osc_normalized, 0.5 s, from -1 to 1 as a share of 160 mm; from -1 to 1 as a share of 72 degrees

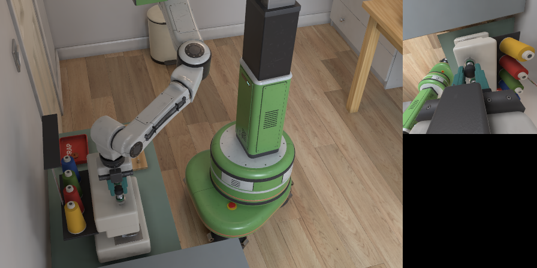R 624 514 1014, 0 0 -100, 100 -10 0, 25. Base. Camera 709 1486 2128, -24 -69 -69, -94 33 0

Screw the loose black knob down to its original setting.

[0.000, 0.000, 0.000, 0.000, 0.000, -0.804, 1.00, 0.000, 0.000, 0.000]
